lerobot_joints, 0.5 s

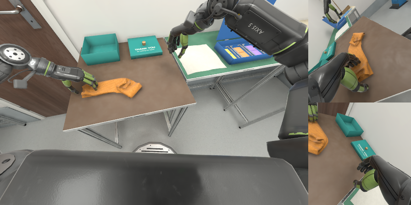R joints 93 38 -75 98 -96 71 -162, 524 -81 133, 0 1 -100, 74 68 1, 34, tips 15 22 124, 21 71 126, 4 72 125, -12 72 122, -28 74 109. L joints 53 84 -53 104 120 -69 -60, 390 348 16, 2 -4 -100, -30 95 -4, 73, tips 15 -3 124, 21 -91 125, 4 -91 125, -12 -91 122, -27 -91 108. Torso joints 264. Base. Camera 88 3 417, 51 2 -86, 3 -100 0
{"right_j1.pos": 93.2, "right_j2.pos": 38.0, "right_j3.pos": -74.7, "right_j4.pos": 97.6, "right_j5.pos": -96.5, "right_j6.pos": 71.1, "right_j7.pos": -161.6, "right_grip.pos": 36, "right_thumb_x.pos": 14.6, "right_thumb_y.pos": 22.4, "right_thumb_z.pos": 124.4, "right_index_x.pos": 21.0, "right_index_y.pos": 71.5, "right_index_z.pos": 125.6, "right_middle_x.pos": 4.3, "right_middle_y.pos": 71.6, "right_middle_z.pos": 125.2, "right_ring_x.pos": -12.3, "right_ring_y.pos": 71.6, "right_ring_z.pos": 121.6, "right_little_x.pos": -28.0, "right_little_y.pos": 74.2, "right_little_z.pos": 109.2, "left_j1.pos": 53.2, "left_j2.pos": 84.4, "left_j3.pos": -53.3, "left_j4.pos": 104.2, "left_j5.pos": 120.0, "left_j6.pos": -68.6, "left_j7.pos": -60.3, "left_grip.pos": 76, "left_thumb_x.pos": 14.9, "left_thumb_y.pos": -2.9, "left_thumb_z.pos": 124.4, "left_index_x.pos": 20.9, "left_index_y.pos": -90.7, "left_index_z.pos": 125.4, "left_middle_x.pos": 4.1, "left_middle_y.pos": -90.8, "left_middle_z.pos": 125.1, "left_ring_x.pos": -12.4, "left_ring_y.pos": -91.0, "left_ring_z.pos": 121.7, "left_little_x.pos": -27.4, "left_little_y.pos": -91.5, "left_little_z.pos": 108.4, "t1.pos": 264.1, "forward.pos": 0.0, "left.pos": 0.0, "turn_left.pos": 0.0}

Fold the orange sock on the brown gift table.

{"right_j1.pos": 93.2, "right_j2.pos": 37.9, "right_j3.pos": -74.7, "right_j4.pos": 97.6, "right_j5.pos": -96.5, "right_j6.pos": 71.1, "right_j7.pos": -161.6, "right_grip.pos": 36, "right_thumb_x.pos": 14.7, "right_thumb_y.pos": 22.1, "right_thumb_z.pos": 124.4, "right_index_x.pos": 21.0, "right_index_y.pos": 71.8, "right_index_z.pos": 125.5, "right_middle_x.pos": 4.3, "right_middle_y.pos": 71.6, "right_middle_z.pos": 125.2, "right_ring_x.pos": -12.3, "right_ring_y.pos": 71.1, "right_ring_z.pos": 121.6, "right_little_x.pos": -28.0, "right_little_y.pos": 74.4, "right_little_z.pos": 109.2, "left_j1.pos": 53.1, "left_j2.pos": 83.7, "left_j3.pos": -53.4, "left_j4.pos": 104.5, "left_j5.pos": 119.3, "left_j6.pos": -68.1, "left_j7.pos": -59.6, "left_grip.pos": 37, "left_thumb_x.pos": 16.1, "left_thumb_y.pos": -29.4, "left_thumb_z.pos": 122.4, "left_index_x.pos": 20.8, "left_index_y.pos": -75.6, "left_index_z.pos": 125.3, "left_middle_x.pos": 4.1, "left_middle_y.pos": -81.8, "left_middle_z.pos": 124.9, "left_ring_x.pos": -12.3, "left_ring_y.pos": -81.9, "left_ring_z.pos": 121.7, "left_little_x.pos": -27.7, "left_little_y.pos": -84.5, "left_little_z.pos": 109.3, "t1.pos": 263.9, "forward.pos": 0.1, "left.pos": 0.1, "turn_left.pos": 0.0}
